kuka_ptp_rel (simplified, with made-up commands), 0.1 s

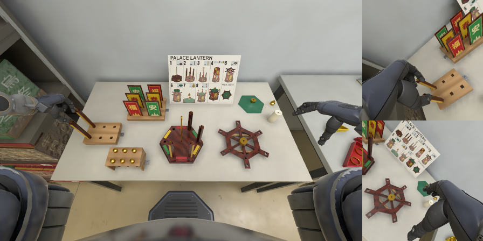R joints 92 46 -41 110 69 -107 -25, 346 -431 336, 0 1 -100, 97 26 1, 96, tips 15 -12 123, 21 106 124, 4 106 125, -13 107 122, -28 104 102. L joints 95 94 -104 96 97 -39 -7, 440 461 269, 0 0 -100, -100 9 0, 20, tips 15 -23 124, 16 -71 126, 7 -43 74, -10 -41 66, -22 -39 59. Torso joints 687. Base. Head 0 57. Camera 102 0 755, 54 0 -84, 0 -100 0

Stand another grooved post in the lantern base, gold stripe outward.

R: PTP_REL {A1 0.15, A2 -0.38, A3 -0.19, A4 0.04, A5 -0.27, A6 0.14, A7 -0.31}
L: PTP_REL {A1 -0.72, A2 -1.94, A3 -0.91, A4 -3.29, A5 0.38, A6 0.66, A7 -2.06}
SET_torso({t1 2.1})
